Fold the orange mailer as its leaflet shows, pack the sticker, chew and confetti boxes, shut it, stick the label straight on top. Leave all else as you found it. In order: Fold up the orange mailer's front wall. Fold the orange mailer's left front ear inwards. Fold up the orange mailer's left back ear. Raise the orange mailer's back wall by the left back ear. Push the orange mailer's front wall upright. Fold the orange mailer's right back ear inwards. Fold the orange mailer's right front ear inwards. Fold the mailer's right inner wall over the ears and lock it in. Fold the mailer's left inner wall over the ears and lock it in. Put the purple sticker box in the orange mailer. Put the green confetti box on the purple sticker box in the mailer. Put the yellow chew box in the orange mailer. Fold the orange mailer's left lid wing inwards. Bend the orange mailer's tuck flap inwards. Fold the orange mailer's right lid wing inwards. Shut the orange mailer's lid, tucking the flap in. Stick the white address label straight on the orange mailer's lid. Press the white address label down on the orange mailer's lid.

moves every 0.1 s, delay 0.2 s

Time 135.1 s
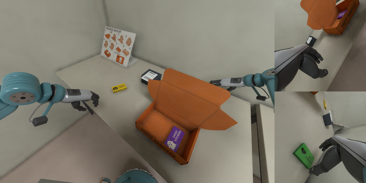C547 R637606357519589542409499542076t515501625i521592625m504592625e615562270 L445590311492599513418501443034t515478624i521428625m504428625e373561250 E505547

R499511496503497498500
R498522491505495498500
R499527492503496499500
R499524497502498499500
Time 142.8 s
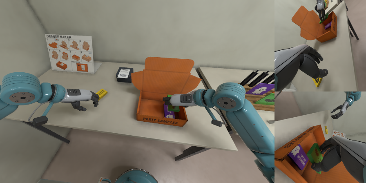C547 R549596320508586551401501515047t515514624i521576625m505576625e610589250 L445590311492599513418501443034t515478624i521428625m504428625e373561250 E505547

R500536498 L492510528502522500500
R500540497 L490513534502526500500t500507500i500493500m500493500
R500535498t501510499i499495500m500496499 L490512534503526501500t500502500i500498500m500498500
R500526499t500503500i500498500m500499500 L490512532503525501500t500506500i500494500m500494500
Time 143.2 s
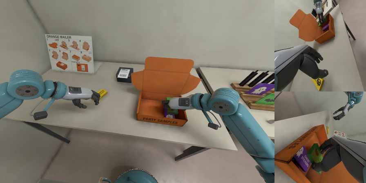C547 R549603319508586551401500514047t515514624i521576625m505576625e610591245 L444592317495599516410502457039t515480624i521426625m504426625e374564253 E505547

R500517499t500499500i500501500m500501500 L491511531503525501500t500502500i500498500m500498500
R500508499t500499500m500501500 L491511531503524500500t500507500i500493500m500493500
Rt500499500i500502500m500502500 L491511531503524500500t500502500i500498500m500498500
R500500500t500498500i500502500m500503500 L491511531503524501500t500507500i500494500m500494500
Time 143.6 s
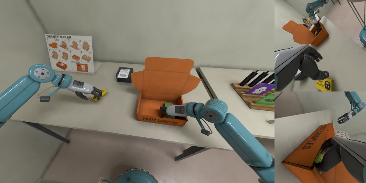C547 R549615318508586551401500514049t515513624i521577625m504577626e610594239 L440598331501598520400502494050t515486624i521421625m504420625e382570264 E505547

R500496501t500495500i500506500m500507500 L491511531503523501500t500502500i500498500m500498500
R500480500i500506500e500498508 L491511530503522501500t500507500i500493500m500493500
R500465500t500498500e501494514 L492510528503521501500t500502500i500498500m500498500
R502462499 L493508523502517501500t500507500i500494500m500494500
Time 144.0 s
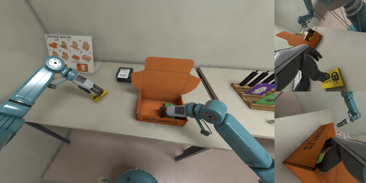C547 R549615318508586551401500514053t515511624i521579625m504579626e610594239 L437602342508597522403502525059t515490624i521416625m504416625e393571278 E505547

R507465497498502501500 L494506517502513501500t500507500i500494500m500494500
R517469493495506502500 L497504509501507501500
R528472489493510503500
R540477483490514505500 L499500501
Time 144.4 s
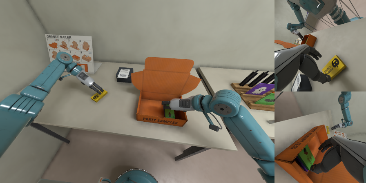C547 R550600318508586550401500516061t515508624i521584625m504585626e611590245 L434606354515597521415501553073t515497625i522409626m504409625e405565291 E505547

R548481480488517506500e525482476 L499500500
R551483478486518505500e523481473
R551484478486519505500e520480472
R552483479486519505500e518481472
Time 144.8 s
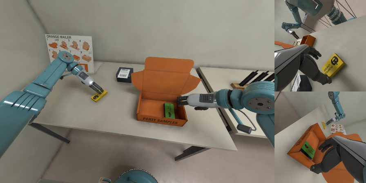C547 R566590311510593536406497535061t515508624i521584625m504585626e621582240 L433606355514597521416500555079t515500624i522407625m504407625e406564292 E505547

R549485480487517505500e513485477
R531491488492511503500e507491486
R511497496
R502500500499501500500
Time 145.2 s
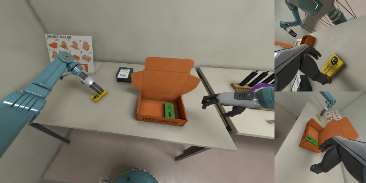C547 R588583301509599514419499559061t515508624i521584625m504585626e628575228 L433606355514597521416500555079t515501624i522407625m504406625e405565292 E505547

hold
R500501500 L501503500
L502517501
L502532501
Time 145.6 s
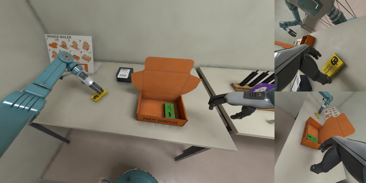C547 R591582299508599511421500562061t515508624i521584625m504585626e628574227 L433606355514597521416500555079t515501624i522407625m504406625e406565292 E505547

L502533500
L501524500
L500513500
hold
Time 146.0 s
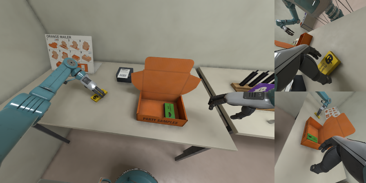C547 R591582299509599511421500562061t515508624i521584625m504585626e628574227 L434616355514597521416500555079t515501624i522407625m504406625e408568292 E505547

hold
Lt500498500i500503500m500503500
Lt500492500i500508500m500508500
Lt500488500i500512500m500512500
Lt500489500i500512500m500512500
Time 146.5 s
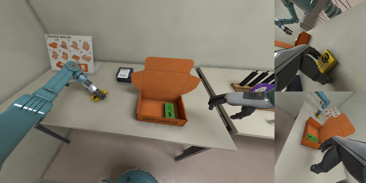C547 R591582299509599511421500562061t515508624i521584625m504585626e628574227 L434620355514597521416500555078t515500624i522407625m504407625e409569292 E505547

Lt500489500i500512500m500512500
Lt500491500i500505500m500505500
Lt500501500i500501500m501500500
Lt500497499i500502499m500501499
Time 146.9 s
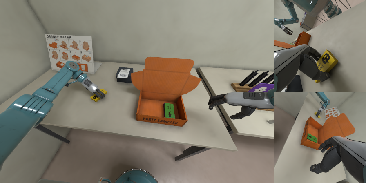C547 R590582299508599511421500562061t515508624i521584625m504585626e628574227 L434620355514597521416500555053t515488625i521420626m504421625e409569292 E505547

Lt501492499i500505499m500503499
Lt501488499i499507499m500504499
hold
Lt501488499i500509499m500506499
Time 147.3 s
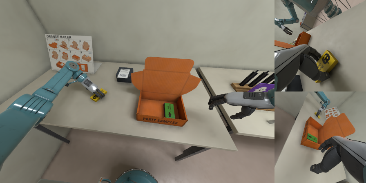C547 R590582299508599511421500562061t515508624i521584625m504585626e628574227 L434620355514597521416500555052t515488624i521421625m504421625e409569292 E505547

hold
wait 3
L500490500
L502478500
L506470498501499500500
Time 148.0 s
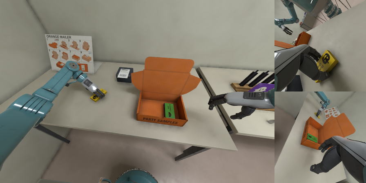C547 R590582299509599511421500562061t515508624i521584625m504585626e628574227 L434620355514597521416500555050t515487624i521422625m504422625e409569292 E505547

L512468496500498500500
L521466492500497500500
L530466490500496500500
L539476487500495500500
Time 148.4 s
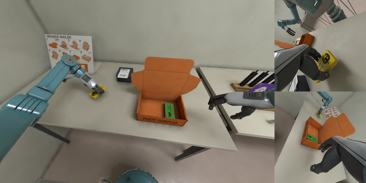C547 R591582299509599511421500562061t515508624i521584625m504585626e628574227 L437608354514597522416500553050t516487624i521422625m504422625e406567291 E505547

L545486485500494499500e501508496
L549494483499493499500
L550497482499493499500t499488498
L552499482500493499500
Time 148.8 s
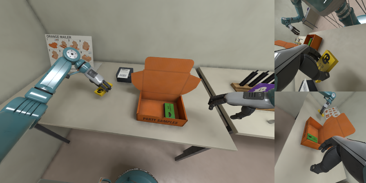C547 R591582299509599511421500562061t515508624i521584625m504585626e628574227 L452598349511597523412499547050t515487624i521422625m504422625e405570289 E505547

L551499483500492499500
L551498483500492499500
L551498483500493500500
L552499483500493500500
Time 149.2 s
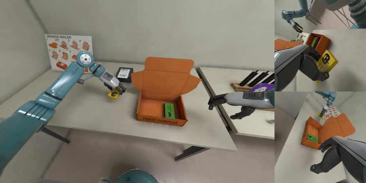C547 R590582299509599511421500562061t515508624i521584625m504585626e628574227 L474597341509597524407500537050t514487624i521423625m504422625e410575289 E505547

L552498483500492499500
L551498482500492499500t501487499i499507499
L551498482500493499500
L551498482500493500500
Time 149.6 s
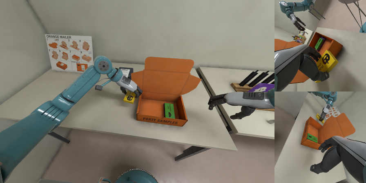C547 R590582299509599511421500562061t515508624i521584625m504585626e628574227 L497596334506597525403500526050t514487624i521423625m504422625e421578292 E505547

L547498484500493500500
L529498490
L510500496
hold
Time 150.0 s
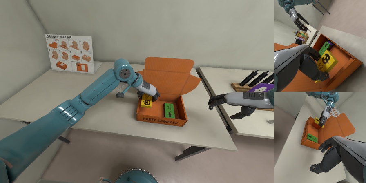C547 R590582299509599511421500562061t515508624i521584625m504585626e628574227 L518596327503597526401499515050t514487624i521423625m504422625e436580294 E505547

L499500500500500499500
hold
L500503500
L500520500
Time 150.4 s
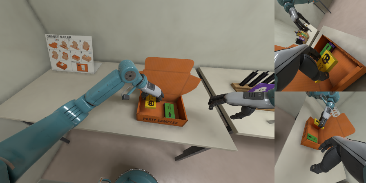C547 R591582299509599511421500562061t515508624i521584625m504585626e628574227 L521595326504597526401500514050t514487624i521423625m504422625e438580294 E505547

L501539500
L501546500
L501542500
L500532499
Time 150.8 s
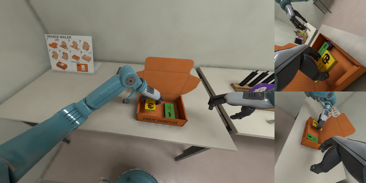C547 R590582299508599511421500562061t515508624i521584625m504585626e628574227 L521604326504597526401500514050t514487624i521423625m504422625e437584291 E505547

L500521500t501491500i500505500m500504500
L500511500t500497500i500502500m500501500
Lt500501500i500499500m500499500
Lt500501500
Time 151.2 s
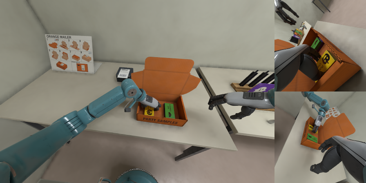C547 R590582299508599511421500562061t515508624i521584625m504585626e628574227 L521618326504597526401500514050t515487624i521422625m504422625e436589287 E505547

L500501500t500501500i500498500m500498500
Lt500502500i500497500m500497500
Lt500505500i500493500m500493500
Li500492500
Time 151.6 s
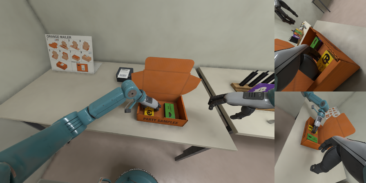C547 R591582299509599511421500562061t515508624i521584625m504585626e628574227 L521619326504597526401501514054t514490624i521421625m504420625e435589287 E505547

Lt501502500i500492500
Li501494500
hold
L500499500t500499500
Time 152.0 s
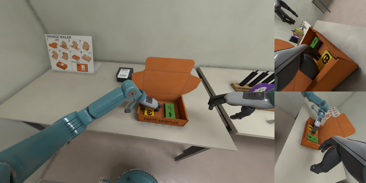C547 R591582299509599511421500562061t515508624i521584625m504585626e628574227 L521619326504597526401501514065t515494624i521413625m504414625e435589286 E505547

L500495500
L500476500i500501500
L500456500i500503500
L501446500
L500449500
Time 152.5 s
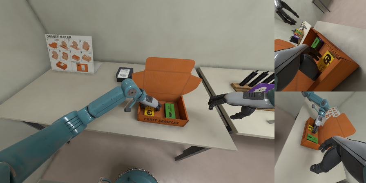C547 R590582299508599511421500562061t515508624i521584625m504585626e628574227 L521615326504597526401500514065t515493624i522411625m504414625e436588288 E505547

L500469500
L500489500
hold
hold
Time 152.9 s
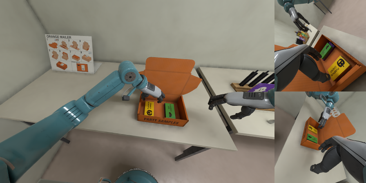C547 R590582299509599511421500562061t515508624i521584625m504585626e628574227 L521596326504597526401500514064t515493624i522413625m504414625e438580294 E505547

L479500504493494497500t500497500i500503500m501503500
L459500507486488494500m501501500
L451500508484486492500t500492500i499505500m500503500
L454500507485486492500t500496500i500505500m500504500
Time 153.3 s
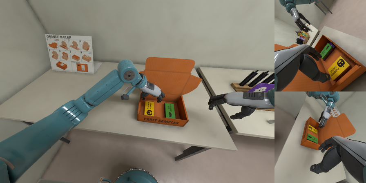C547 R590582299508599511421500562061t515508624i521584625m504585626e628574227 L518595326505597522401502511063t515492624i522414625m504414625e435580294 E505547

L457500507486486493500t500496500i500505500m500505500
R497501501500501500500t500503500i500497500m500497500 L457500508485487493500t500496500i500505500m500507500
R480506508499508501500t500504500i500498500m500499500 L458500510484486492500i500505500
R462512516498516502500t500508500i500495500m500497500e494506522 L461501513482484492500t500494500i500505500m500505500
